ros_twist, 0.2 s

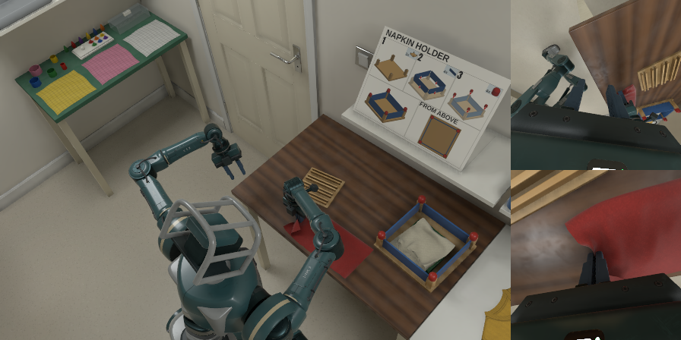R 466 104 774, 0 -5 -100, 3 -100 5, 3. L 399 374 901, 3 -41 -91, 84 -49 25, 40. Base. Camera -168 -658 2369, 33 53 -78, 73 -67 -14

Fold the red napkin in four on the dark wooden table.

right_twist: {linear: {x: -0.001, y: -0.004, z: 0.005}, angular: {x: 0.00, y: 0.00, z: 0.00}}
right_gripper: {position: 0.006}
left_twist: {linear: {x: 0.000, y: 0.000, z: 0.000}, angular: {x: 0.00, y: 0.00, z: 0.00}}
left_gripper: {position: 0.040}
cmd_vel: {linear: {x: 0.000, y: 0.000}, angular: {z: 0.00}}
